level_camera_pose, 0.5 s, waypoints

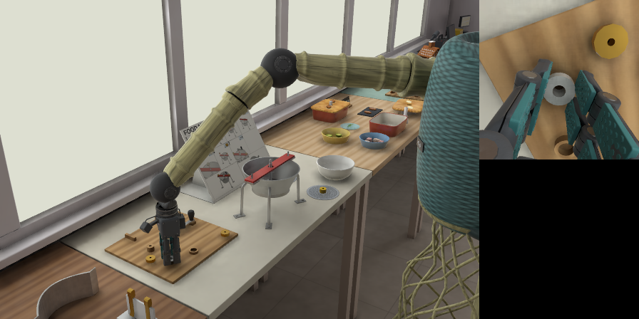R -225 878 1292, 0 100 0, -32 0 95, 27. Base. Camera 916, -1 40 92, 100 2 0
R444719573500600500468500595027 B500500500

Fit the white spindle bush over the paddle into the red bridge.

R461692593500600500468500595015
